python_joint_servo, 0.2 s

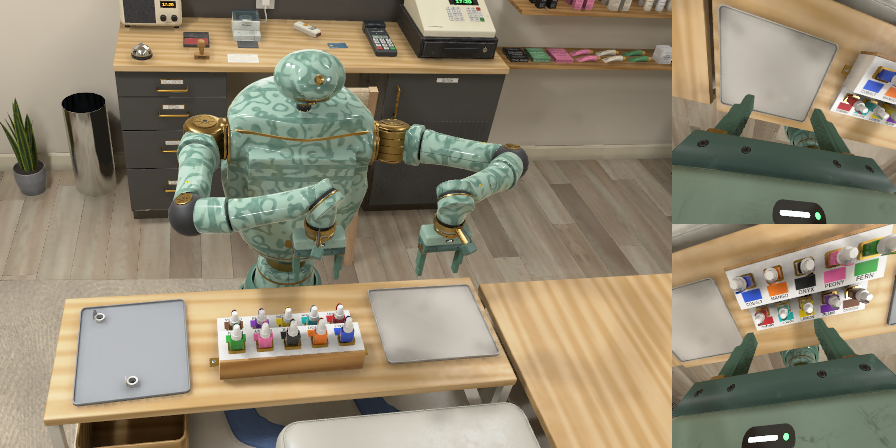R joints 98 11 -74 95 138 -132 -49, 453 19 219, 2 1 -100, 2 -100 -1, 80. L joints 114 62 -93 114 142 -120 97, 442 311 212, 0 0 -100, 6 -100 0, 80. Torso joints 319. Base. Camera 1553 -208 1268, -76 18 -62, 15 98 9
right.servo_j([1.705, 0.197, -1.284, 1.666, 2.409, -2.301, -0.855])
right.gripper.move(0.080)
left.servo_j([1.990, 1.075, -1.628, 1.993, 2.474, -2.096, 1.700])
left.gripper.move(0.080)
torso.move(0.319)
base.move(0.000, 0.000, 0.000)

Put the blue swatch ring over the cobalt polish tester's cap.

right.servo_j([1.762, 0.333, -1.301, 1.872, 2.514, -2.270, -0.779])
left.servo_j([1.990, 1.074, -1.628, 1.994, 2.474, -2.097, 1.701])
